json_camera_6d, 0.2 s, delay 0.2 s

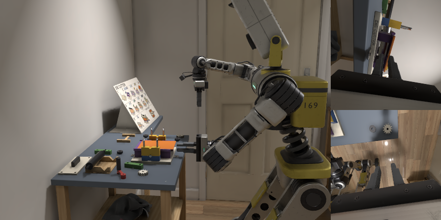R 170 -32 1661, 2 98 21, 3 -21 98, 28. L 62 163 1438, -99 -1 15, -2 -98 -21, 13. Base. Camera 511, -2 -98 -21
{"right": {"position": [0.170, -0.032, 1.661], "rotation": [-0.999, 0.016, 0.039, 0.035, -0.213, 0.976], "gripper": 0.028}, "left": {"position": [0.062, 0.163, 1.438], "rotation": [-0.150, 0.212, -0.966, -0.023, -0.977, -0.211], "gripper": 0.013}, "base": [0.000, 0.000, 0.000]}

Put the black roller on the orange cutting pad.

{"right": {"position": [0.170, -0.032, 1.661], "rotation": [-0.999, 0.016, 0.039, 0.034, -0.213, 0.976], "gripper": 0.028}, "left": {"position": [0.046, 0.163, 1.440], "rotation": [-0.149, 0.213, -0.966, -0.024, -0.977, -0.212], "gripper": 0.013}, "base": [0.000, 0.000, 0.000]}
